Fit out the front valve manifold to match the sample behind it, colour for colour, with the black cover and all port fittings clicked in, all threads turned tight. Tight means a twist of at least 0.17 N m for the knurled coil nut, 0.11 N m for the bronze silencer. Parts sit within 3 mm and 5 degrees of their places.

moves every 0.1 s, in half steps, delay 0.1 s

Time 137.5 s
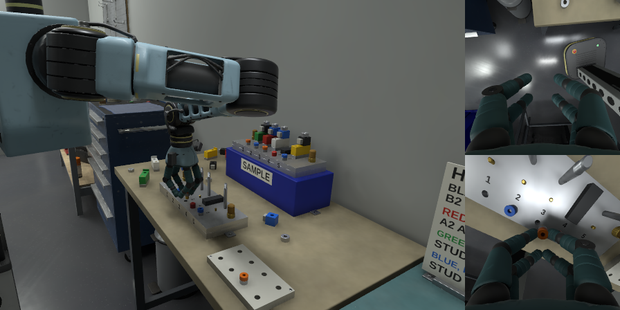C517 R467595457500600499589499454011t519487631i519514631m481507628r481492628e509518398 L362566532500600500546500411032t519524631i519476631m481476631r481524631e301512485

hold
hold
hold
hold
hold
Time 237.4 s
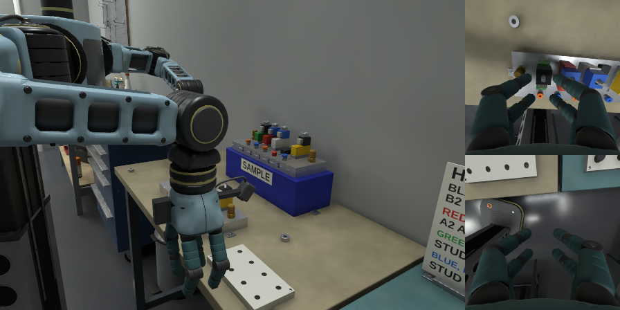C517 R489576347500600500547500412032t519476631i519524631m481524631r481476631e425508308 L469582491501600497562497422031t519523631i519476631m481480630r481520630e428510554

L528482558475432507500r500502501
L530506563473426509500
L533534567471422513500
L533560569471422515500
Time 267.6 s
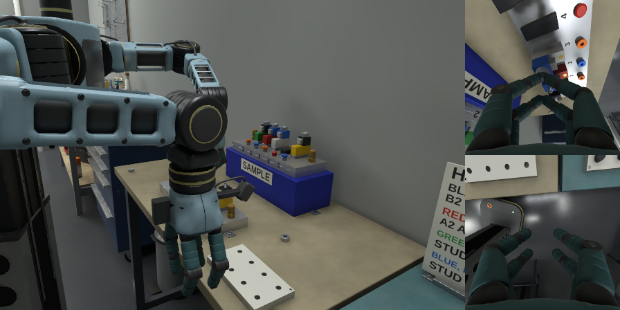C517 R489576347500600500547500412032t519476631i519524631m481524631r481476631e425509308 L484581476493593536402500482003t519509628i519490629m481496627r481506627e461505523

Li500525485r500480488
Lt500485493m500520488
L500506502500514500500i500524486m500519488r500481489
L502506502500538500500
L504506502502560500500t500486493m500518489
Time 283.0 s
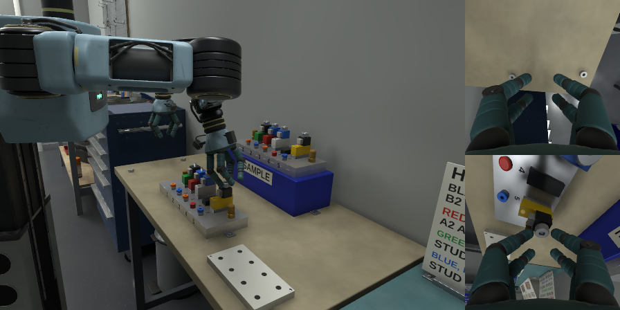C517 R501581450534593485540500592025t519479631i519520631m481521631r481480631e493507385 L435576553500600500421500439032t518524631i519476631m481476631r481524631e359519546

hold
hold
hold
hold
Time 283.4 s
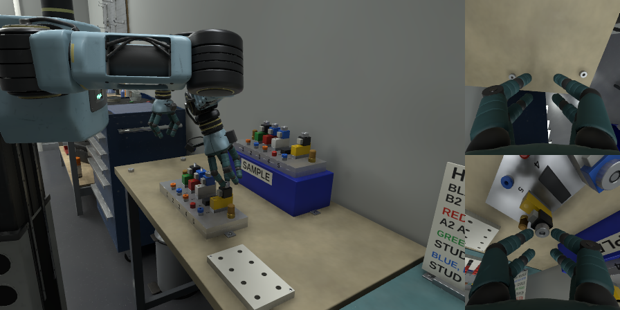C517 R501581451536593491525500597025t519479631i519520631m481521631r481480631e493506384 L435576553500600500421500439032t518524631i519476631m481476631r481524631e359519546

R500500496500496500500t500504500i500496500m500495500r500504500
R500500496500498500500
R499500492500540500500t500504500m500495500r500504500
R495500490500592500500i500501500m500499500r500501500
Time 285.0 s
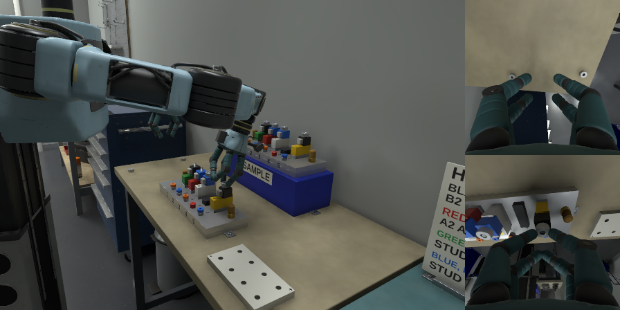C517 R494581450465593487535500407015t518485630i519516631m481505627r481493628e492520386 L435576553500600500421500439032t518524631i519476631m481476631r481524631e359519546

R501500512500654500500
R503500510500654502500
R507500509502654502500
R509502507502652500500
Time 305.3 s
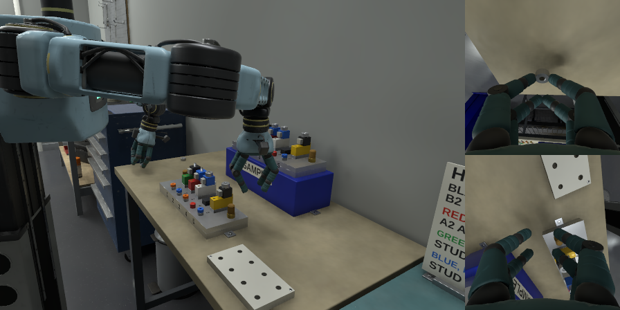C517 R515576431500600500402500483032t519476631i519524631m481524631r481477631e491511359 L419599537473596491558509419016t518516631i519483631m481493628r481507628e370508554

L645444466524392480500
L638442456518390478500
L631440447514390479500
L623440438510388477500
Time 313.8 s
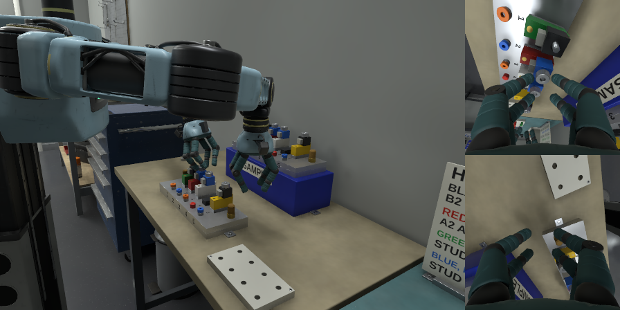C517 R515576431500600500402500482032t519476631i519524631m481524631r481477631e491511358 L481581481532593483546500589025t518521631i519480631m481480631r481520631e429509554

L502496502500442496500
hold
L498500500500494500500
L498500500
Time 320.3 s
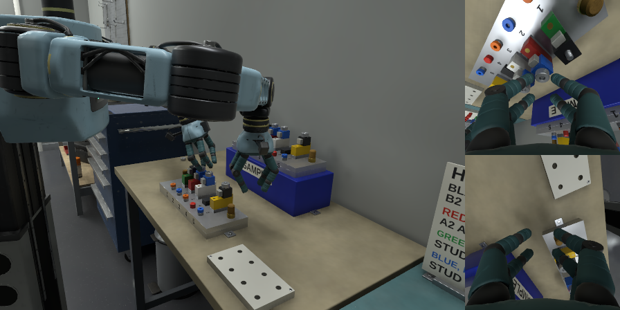C517 R515576431500600500402500482032t519476631i519524631m481524631r481477631e491511358 L482581482536593492522500598024t519520631i519480631m481480631r481521631e432509553

L495500494500540500500t500496500i500505500m500504500r500496500
L493500491500592500500t499500500i500502499m500500501r500500501
L491500489500632500500t500496498i500507497m500505498r500495498
L489498489498648500500t500492497i500512495m500510496r500489496e483480510
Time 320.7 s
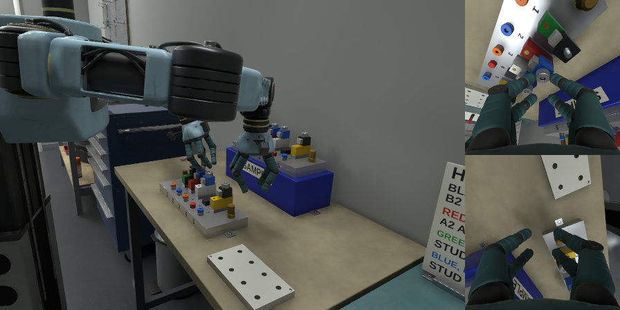C517 R515576431500600500402500482032t519476631i519524631m481524631r481477631e491511358 L481581480532593482549500587019t519518631i519483631m481483631r481517631e428508555

L489496491498652498500t500490496i500515494m500514494r500486494e504484500
L489496491498652498500m500510496r500490496e525490489
L487496493498654498500t500490497e542500480
L485496495498654498500i500514495e559504470
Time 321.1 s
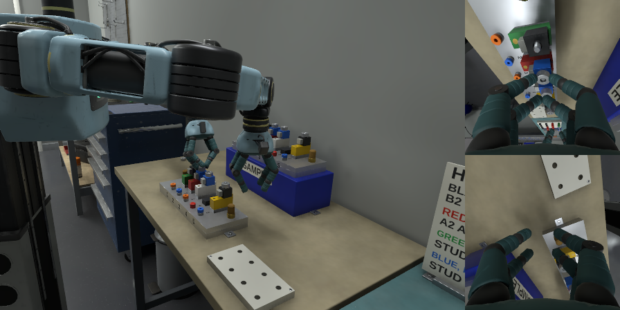C517 R515576431500600500402500482032t519476631i519524631m481524631r481477631e491511359 L479582479506593464598500518015t519516630i519485630m481494627r481507627e430506554

L484496498498656500500e569504461
L484498502498656500500e574502453
L484498504498656500500e577502444
L486498505500654500500e573500443
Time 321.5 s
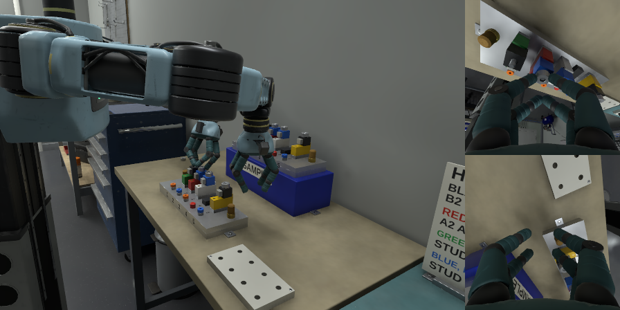C517 R515576431500600500402500483032t519476631i519524631m481524631r481477631e491511358 L476581480476593472576500434015t519516630i519484631m481494627r481507627e441506547

L489498509500654500500e568498439
L491498511502654500500
L493498513502656500500
L497498512502656500500
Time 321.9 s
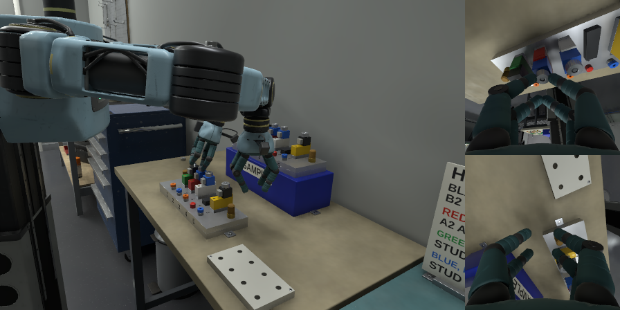C517 R515576431500600500402500483032t519476631i519524631m481524631r481477631e491511358 L475581482463593500496499400015t519516630i519484631m481494627r481507627e451505538

L501498512502656500500
L503498512502656500500e527480463
L507498509502656500500e518474474
L509498509502654498500e507472487
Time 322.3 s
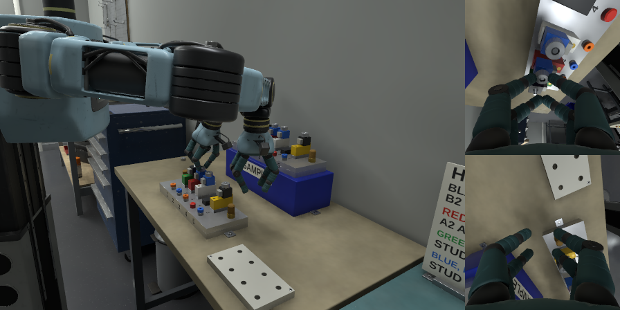C517 R515576430500600500402500483032t519476631i519524631m481524631r481477631e491511358 L477581485478593529419499441015t519515630i519484631m481494627r481507627e456503532

L511498505502654498500t499492497i500516493e498472498
L512498503502654498500
L512498501502656498500
L512498497502648498500t500494498i500512496m500503499r500497499
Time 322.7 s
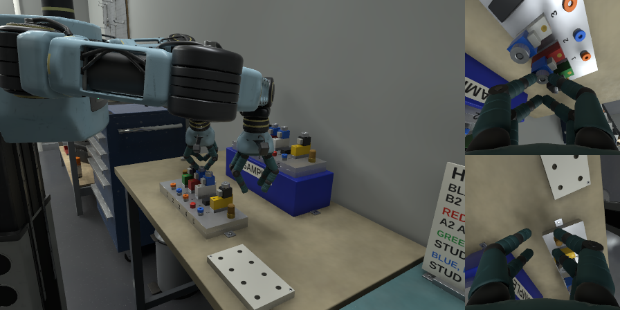C517 R515576430500600500402500482032t519476631i519524631m481524631r481477631e491511358 L479582485509593535403500526015t519516630i519484631m481494627r481507627e454498533

L508498497502610498500t500497499i500504499m500501500r500499500
Lt500501500i500498500m500499500r500501500
L500498504502484500500t500503500i500497500m500497500r500503500
L495498507502418500500i500497500m500497500r500503500
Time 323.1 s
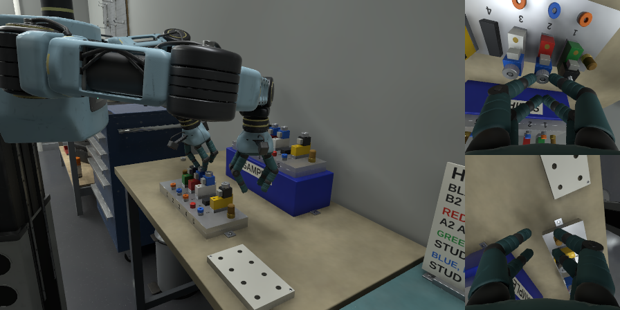C517 R514576431500600500402500482032t519476631i519524631m481524631r481477631e491511359 L481581484527593525433500574019t519517630i519482631m481493627r481508627e451496537

L490498505500376500500
L484498502500358498500t500499500m500497500r500503500
L482498500502354498500t499500500m500493502r500506502e520526478
L482498500502354500500r500506502e513524485
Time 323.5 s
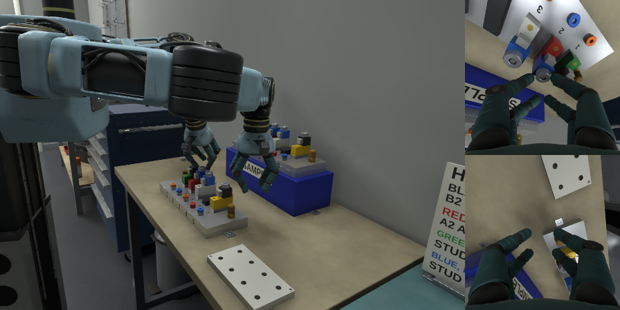C517 R515576431500600500402500482032t519476631i519524631m481524631r481477631e491511358 L479581486505593536401500515022t519519630i519480631m481489627r481511628e455501532

Re500496502 L483498496502354500500m500495502r500505502e504524496
L485500493500354500500t500501501m500496502r500505502e495524509
L489500491500354500500m500496502
L489500489500354500500t500501500r500503501
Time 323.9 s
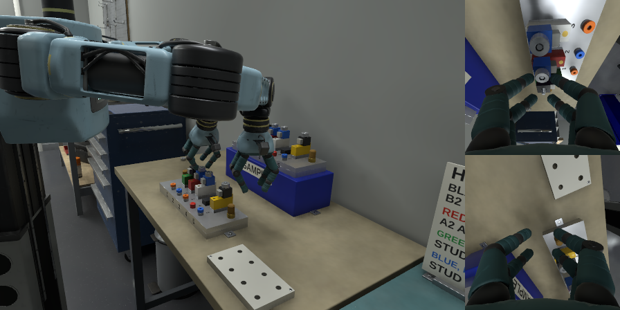C517 R515576431500600500402500483032t519476631i519524631m481524631r481477631e491511358 L476581485476593528424500435023t518520631i519480631m481483630r481517630e455504533

L493498489500354500500t500501500m500497501r500502501
L495498486500354500500
L497500486500354500500r500501500e455510549
L501500488500354500500r500501500e449500551
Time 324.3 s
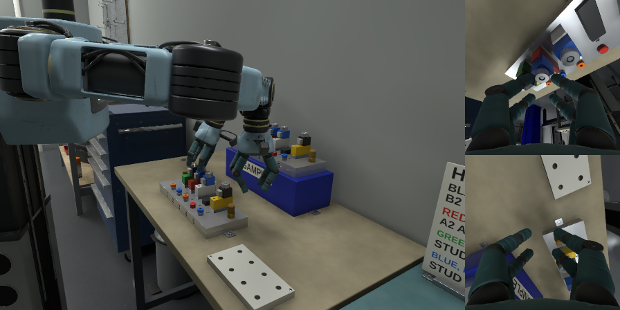C517 R515576431500600500402500483032t519476631i519524631m481524631r481477631e491511358 L475581482463593504489500401024t519520631i519480631m481480631r481520631e451507538

L503500488500352500500
L507498489500352500500
L509498491500352500500
L509498493498354500500
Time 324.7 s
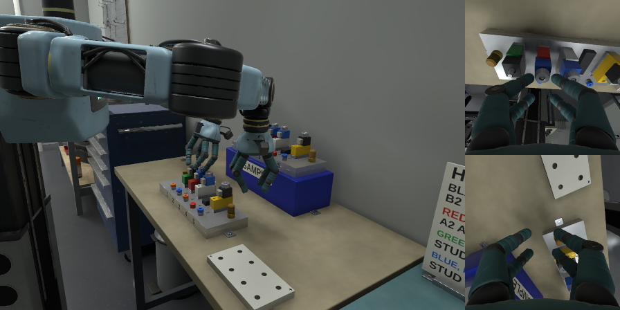C517 R515576431500600500402500482032t519476631i519524631m481524631r481477631e491510358 L476581480473593475569500427024t519521631i519480631m481479631r481520631e441507547

L510498495498354500500
L512498497498354500500
L512498499498354500500e462496520
L510498501498352500500e477500512
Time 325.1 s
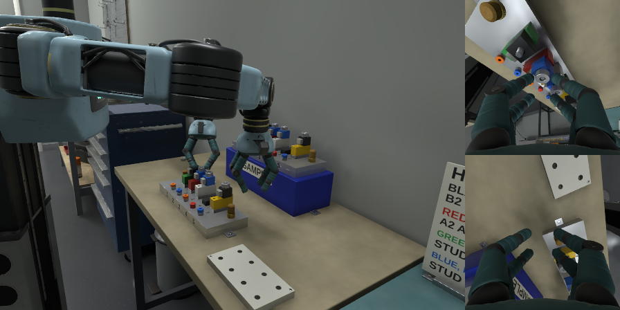C517 R515576431500600500402500482032t519476631i519524631m481524631r481477631e491510358 L479582479506593464599500515024t519521631i519480631m481479631r481520631e428507554

L508496503498352500500e496502502
L509498505498360500500
L507496505498400498500
hold
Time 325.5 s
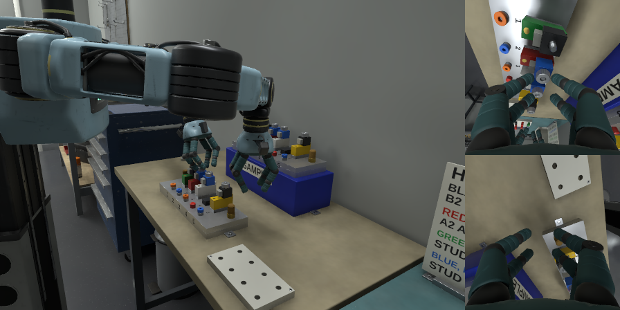C517 R515576431500600500402500483032t519476631i519524631m481524631r481477631e491511358 L481581480530593479556500583024t519521631i519480631m481479631r481520631e428508554

L500498500500480498500
hold
hold
hold
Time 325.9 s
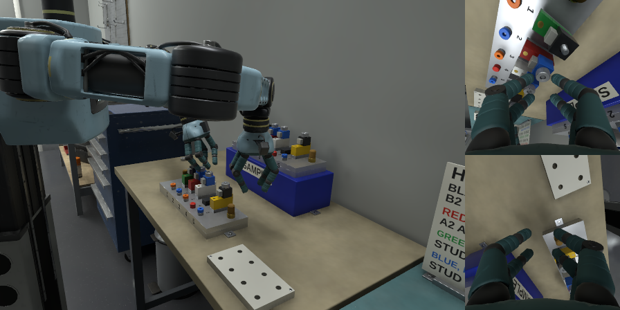C517 R515576431500600500402500482032t519476631i519524631m481524631r481477631e491511358 L482581480534593484543500590024t519521631i519480631m481479631r481520631e429508554

hold
hold
hold
L496500500
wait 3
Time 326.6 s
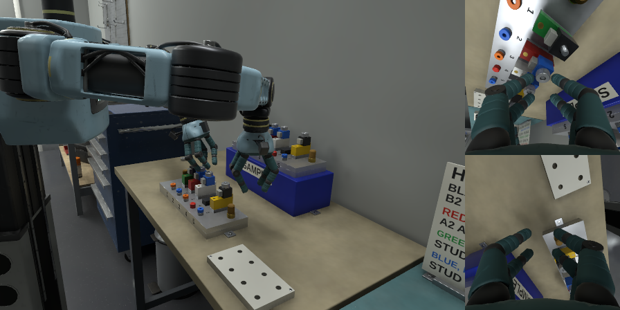C517 R515576431500600500402500482032t519476631i519524631m481524631r481477631e491511358 L482581481534593484543500590024t519521631i519480631m481479631r481520631e429508554

L500500500500494500500t500495500i500506500m500505500r500495500
L500500498500496500500
L497500494500538500500t500495500m500505500r500495500
L493500493500588500500t500498499i500504498m500504499r500497499e487484507
L489500491500626500500t500494498i500510496m500508497r500492497
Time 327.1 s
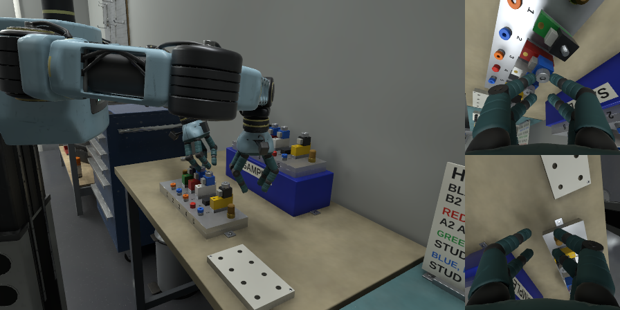C517 R515576431500600500402500482032t519476631i519524631m481524631r481477631e491511358 L481582480532593481552500586018t519518632i519483632m481484631r481516631e428508555

L489498491500640500500t500490496i500515493m500513494r500488494
L487498493498646498500r500489495
L487496495498648498500t500489496i500516494m500508497r500492497
L485496495498648498500
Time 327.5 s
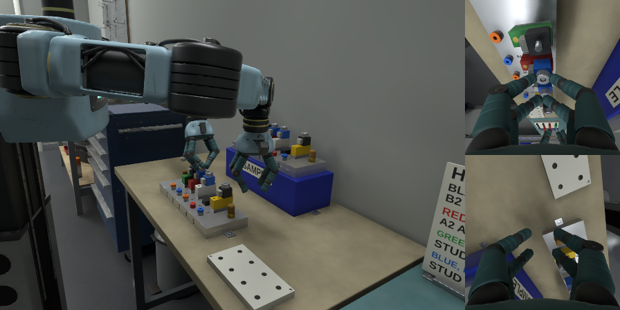C517 R515576431500600500402500482032t519476631i519524631m481524631r481477631e491510359 L479582479508593464597500523016t519516631i519484631m481494627r481507627e429506554

L486496497498648500500
L484498502498648500500e570504457
L484498504498648500500e571498449
L486498505500648500500
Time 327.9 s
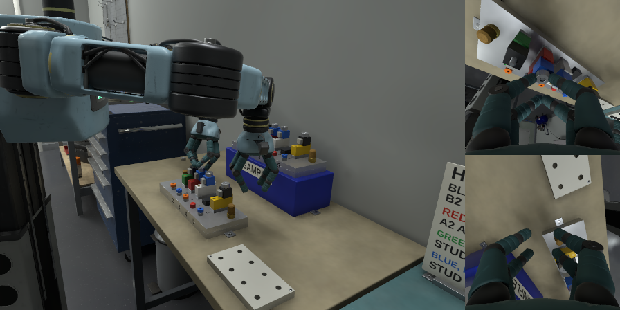C517 R515576431500600500402500482032t519476631i519524631m481524631r481477631e491510359 L477582480478593470581500441015t519516630i519484631m481494628r481506627e440506548

L489496509500648500500
L491496511500648500500
L493498511500648500500
L497498512502650500500e545488449
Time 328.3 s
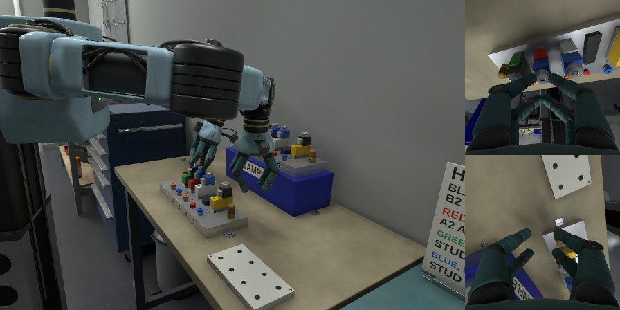C517 R515576431500600500402500483032t519476631i519524631m481524631r481477631e491511358 L475582482463593496508499400016t519516630i519484631m481494628r481506627e450506539

L499498512502650498500e538482454
L501498512502650498500e529478463
L505498510502648500500e520480474
L507498509502648500500e512480481
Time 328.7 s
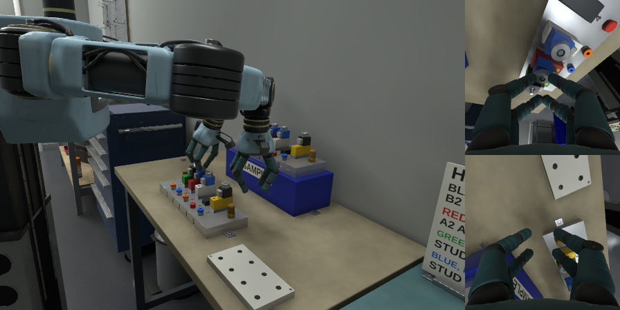C517 R515576430500600500402500483032t519476631i519524631m481524631r481477631e491510358 L476582484474593526429499429016t519515630i519483631m481494628r481506627e455503532

L509498507502648500500e505476489
L511498505502648498500i501518493
L512496503500648498500
L512496499500648500500
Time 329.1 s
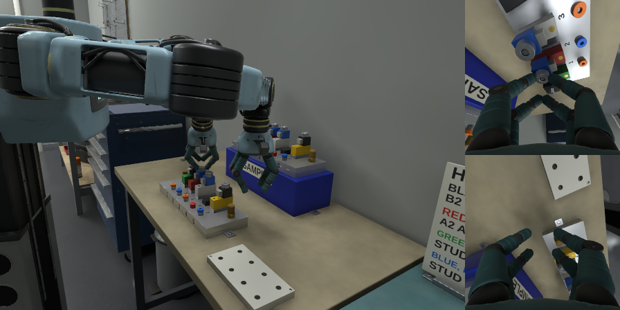C517 R515576430500600500402500482032t519476631i519524631m481524631r481477631e491510358 L479582485502593537400500507015t519515630i519484631m481494628r481506627e455499532

L510498497500642500500t500493498i501513495m500504498r500496498
L508498495502608498500t500498499i500504498m500501499r500499499
L504498498500558498500t500501500i500499500m500499500r500501500
L498498502500486498500t500503500i500497500m500497500r500503500
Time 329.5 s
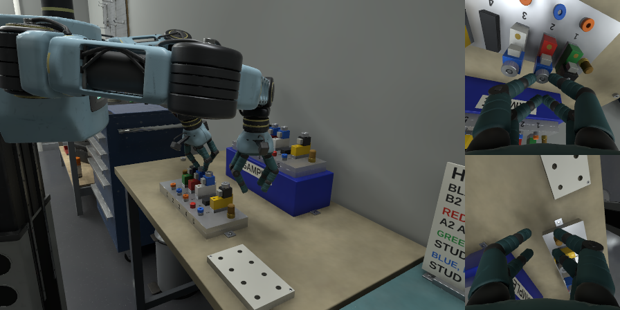C517 R515576431500600500402500482032t519476631i519524631m481524631r481477631e491510358 L481582485525593527428499569016t519516631i519483632m481494628r481507627e451496536

L494498505500426500500t500504500i500497500m500496500r500504500
L490498505500386500500
L486498503500370500500t499500500e527522467
L484498502502364500500t499500500m500493502r500506502
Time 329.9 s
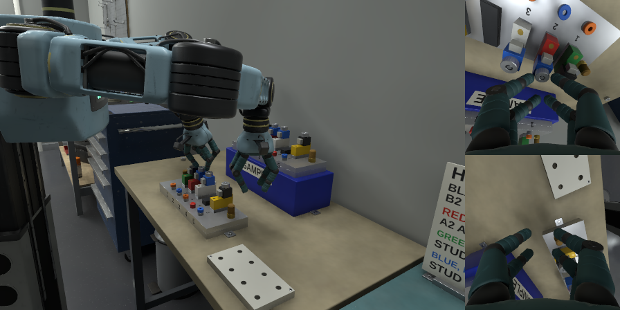C517 R515576431500600500402500482032t519476631i519524631m481524631r481477631e491510359 L480581486514593534408500539024t519520631i519480632m481490628r481511628e454499533

L484498498502364500500m500492503r500507503
L483498496502364500500m500492503r500507503
L485500495500366498500r500505502
L487500493500366500500r500504501
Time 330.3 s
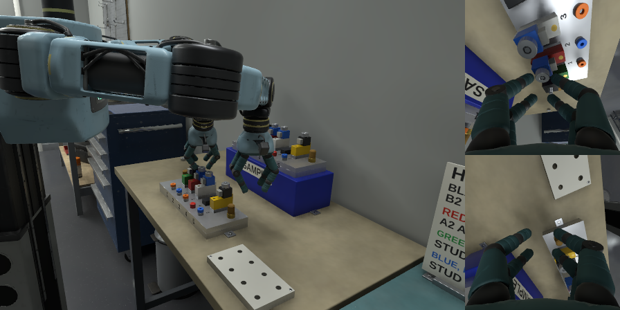C517 R515576431500600500402500482032t519476631i519524631m481524631r481477631e491511358 L477581485485593535408500461024t518520631i519479632m481482631r481517630e456503532

L489500493500372500500m500498500
L493498495500408500500
hold
hold
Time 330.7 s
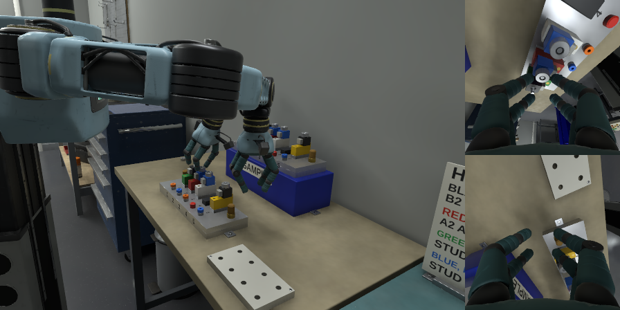C517 R515576431500600500402500483032t519476631i519524631m481524631r481477631e491511358 L475581484467593518451500413024t518520631i519479632m481480631r481520631e453506535

hold
L498500498
hold
L498500500500502500500t500496500i500506499m500504500r500495500
L498500500500506500500
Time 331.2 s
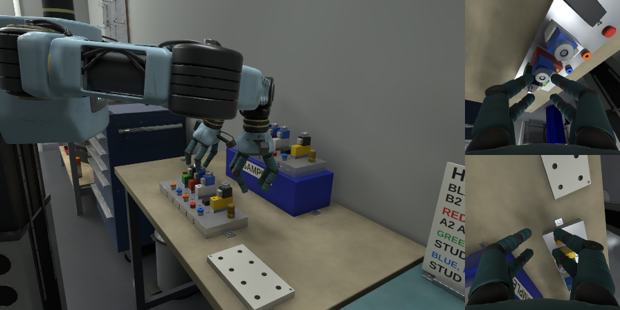C517 R515576431500600500402500483032t519476631i519524631m481524631r481477631e491511358 L475581484467593517454500411024t518520631i519479632m481480631r481520631e453506535

L498500500502510500500t500496500i500506499m500504500r500495500
L498500500502512500500t500501500i500501500m500504500r500495500
L498500500500512500500t500501500m500502500r500499500e504492496
L498500500500514500500t500490496i500516493m500514494r500486494
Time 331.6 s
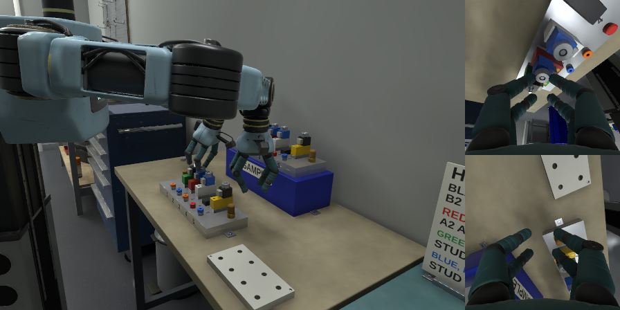C517 R515576431500600500402500482032t519476631i519524631m481524631r481477631e491511358 L475581484467593519449500414019t518518631i519482631m481485631r481514631e454506534

L500500502500528500500t500480491i500530484m500527485r500473485
L500500504500552500500t500474487i500539475m500533478r500466477
L502500504500574500500m500526482r500474481
L504502504500586500500t500477489i500537476m500525483r500475482
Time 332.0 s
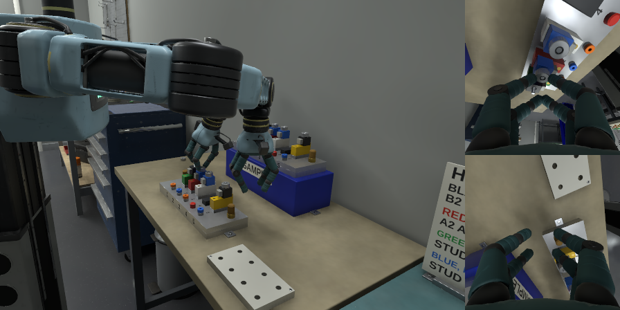C517 R515576431500600500402500482032t519476631i519524631m481524631r481477631e491510359 L476581485472593525433500425005t518510628i519489629m481494627r481504627e455504533

L504506504500590500500i500530480
L506506503500592500500i500531480
L504506502500576502500
L502506500500548502500
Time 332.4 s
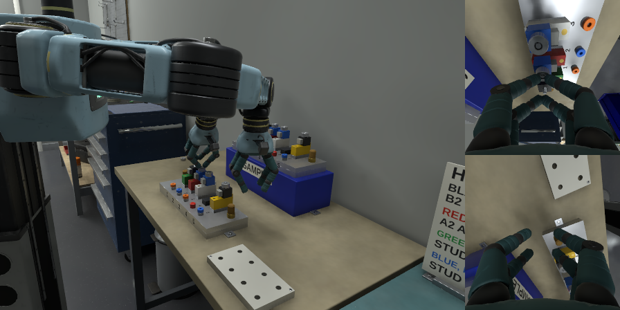C517 R514576431500600500402500482032t519476631i519524631m481524631r481477631e491510359 L477581486489593535405501468004t519510628i519490629m481494627r481504627e456502532

hold
hold
hold
hold
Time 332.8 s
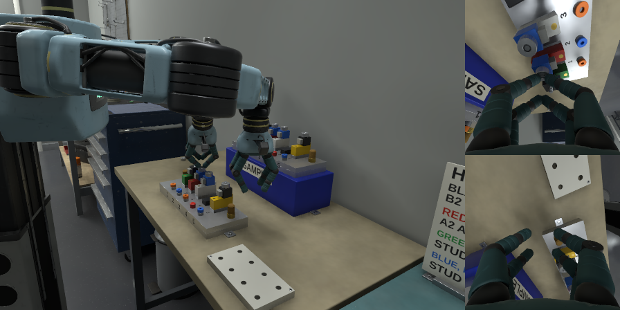C517 R515576431500600500402500482032t519476631i519524631m481524631r481477631e491510359 L478581486493593537402500481004t519510628i519490629m481494627r481504627e456502532

L498504498t499484492i500527483m500521487r500479486
Lt499494498i500513493m500508496r500493496
Lt499507502i500495501m500490503r500511503
L498502500t499511503i500488502m500484504r500517504
L493494509498496498500t500513504i500486503
L488486525498486496500t500513503i500484503m500489502r500511502
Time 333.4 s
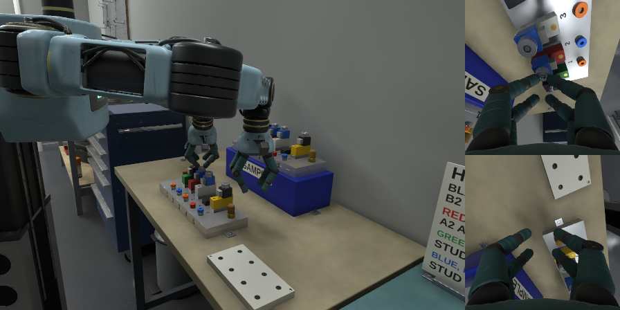C517 R515576431500600500402500483032t519476631i519524631m481524631r481477631e491510359 L478581486493593537402500482015t518517630i519486629m481484630r481515630e456502532

L479474552493468491500t500505501
L467466578489450489500t500500499i500498500
L456476603486432485500i500502500
L449490620485418485500
